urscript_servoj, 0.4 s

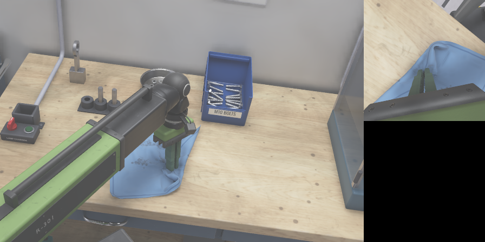R joints 72 151 -7 -95 103, 218 -626 16, -14 5 -99, -8 100 6, 6. Torso joints 668. Camera -464 24 987, 54 -53 -65, -63 -77 10
servoj([1.2621, 0.151, -0.1168, -1.6604, 1.7922])
rq_move(240)
set_torso([0.668])

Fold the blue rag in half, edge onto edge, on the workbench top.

servoj([1.2616, 0.156, -0.1207, -1.6585, 1.7877])
rq_move(237)
